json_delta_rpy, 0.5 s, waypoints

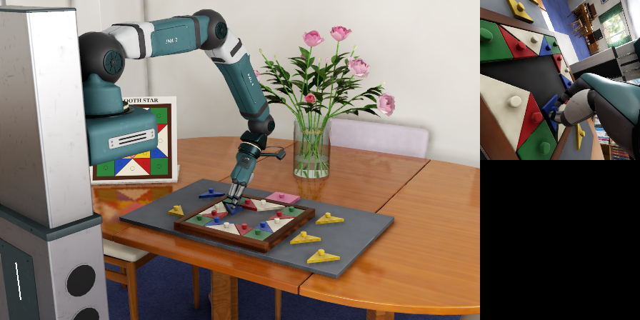R 499 33 749, -12 27 -96, -90 -43 -1, 4, tips 16 32 125, 16 58 126, 6 44 70. Base. Camera -628 -1034 1338, 70 65 -29, 68 -73 -1

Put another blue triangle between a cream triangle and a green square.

{"arm": {"position": {"x": 1.2, "y": 6.9, "z": -0.3}, "rotation": {"roll": -1.9, "pitch": -0.7, "yaw": -1.2}, "grip": 0.00, "thumb": {"thumb_x": 0.2, "thumb_y": 4.6, "thumb_z": -1.0}, "index": {"index_x": 0.0, "index_y": -2.6, "index_z": -0.9}, "middle": {"middle_x": 0.0, "middle_y": 0.0, "middle_z": -0.7}}, "base": {"forward": 0.3, "left": 0.0, "turn_left": 0.0}}
